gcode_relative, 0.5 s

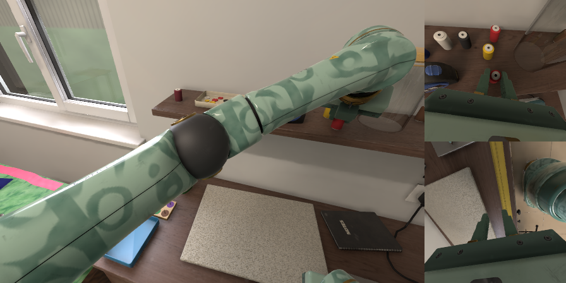R 316 -120 935, 24 1 -97, -97 -1 -24, 29. L 623 -141 1265, 66 -17 -73, -26 -97 0, 23. Base. Head 18 34. Camera 124 27 1476, 79 26 -56, 31 -95 0

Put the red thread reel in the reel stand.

T2 G91 G1 X-17.6 Y8.4 Z19.6 A-0.2 B0.6 C0.9 S17.0
